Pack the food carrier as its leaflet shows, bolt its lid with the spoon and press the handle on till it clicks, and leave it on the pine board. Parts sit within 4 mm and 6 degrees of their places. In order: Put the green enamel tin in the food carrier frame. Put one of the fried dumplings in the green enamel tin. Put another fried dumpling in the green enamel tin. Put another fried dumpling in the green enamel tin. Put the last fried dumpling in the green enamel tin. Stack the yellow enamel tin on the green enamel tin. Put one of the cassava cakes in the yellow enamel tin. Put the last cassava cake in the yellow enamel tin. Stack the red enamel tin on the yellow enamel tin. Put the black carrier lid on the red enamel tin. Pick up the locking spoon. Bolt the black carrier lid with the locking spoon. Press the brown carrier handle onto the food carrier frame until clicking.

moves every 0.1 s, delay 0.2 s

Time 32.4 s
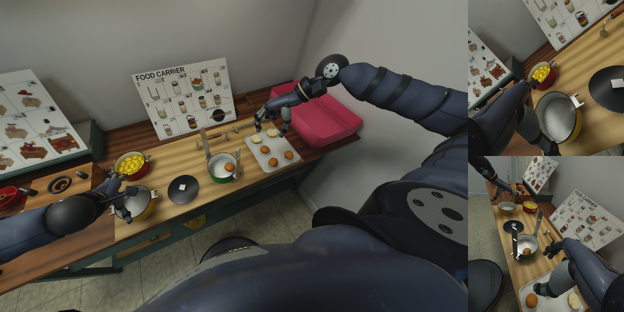C556 R534597339489594468408502540061t514509625i524585625m506585625r490541566l478539559e623552297 L413628292501600499544499410096t515535608i521372609m504371610r488371606l470377586e365553220 E481556

R519553505493490507500e492514509
R519551505493490507500
R518547504493491506500
R513535504495493504500
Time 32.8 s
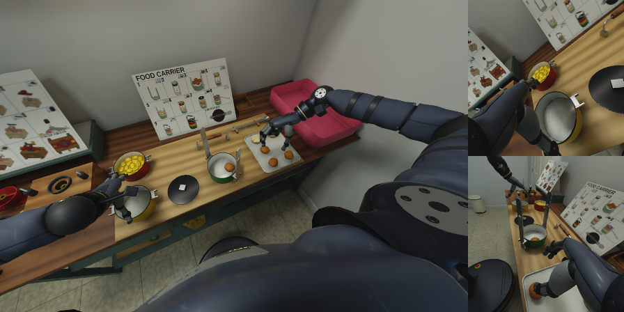C556 R542620341484588455403496526061t514509625i524585625m506585625r490541566l478539559e621558299 L413628292501600499544499410096t515535608i521372609m504371610r488371606l470377586e365553220 E481556

R508523503497495503500
R504511501
hold
hold
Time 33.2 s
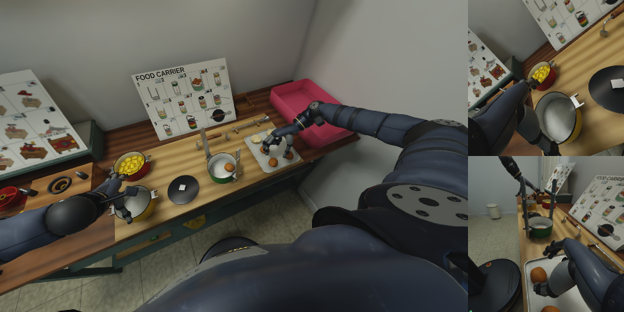C556 R547633342483583447402491517061t514509625i524585625m506585625r490541566l478539559e616566303 L413628291501600499544499410096t515535608i521372609m504371610r488371606l470377586e365553220 E481556

hold
R500505499
R499512497
R498519494
